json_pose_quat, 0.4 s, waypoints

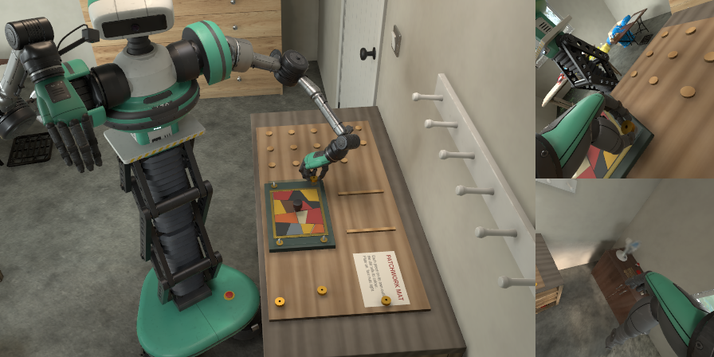R 508 -305 691, 0 0 -100, 100 0 0, 96, tips 15 -12 123, 21 106 124, 4 106 125, -13 107 122, -28 104 102. L 267 435 63, -3 -3 -100, 79 61 -4, 19, tips 17 -29 124, 24 -62 126, 6 -64 125, -10 -40 62, -21 -39 56. Base. Camera 1401 -438 1319, -64 39 -66, 54 84 -4
{"right": {"position": [0.508, -0.305, 0.691], "rotation": [0.001, 0.707, 0.707, -0.002], "gripper": 0.096, "thumb": [0.015, -0.012, 0.123], "index": [0.021, 0.106, 0.124], "middle": [0.004, 0.106, 0.125], "ring": [-0.013, 0.107, 0.122], "little": [-0.028, 0.104, 0.102]}, "left": {"position": [0.267, 0.435, 0.063], "rotation": [0.008, -0.441, -0.897, 0.019], "gripper": 0.019, "thumb": [0.017, -0.029, 0.124], "index": [0.024, -0.062, 0.126], "middle": [0.006, -0.064, 0.125], "ring": [-0.010, -0.040, 0.062], "little": [-0.021, -0.039, 0.056]}, "base": [0.000, 0.000, 0.000]}

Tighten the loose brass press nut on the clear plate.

{"left": {"position": [0.267, 0.435, 0.064], "rotation": [0.016, -0.717, -0.697, 0.014], "gripper": 0.004, "thumb": [0.016, -0.041, 0.121], "index": [0.023, -0.056, 0.124], "middle": [0.006, -0.057, 0.123], "ring": [-0.010, -0.040, 0.059], "little": [-0.021, -0.040, 0.053]}}
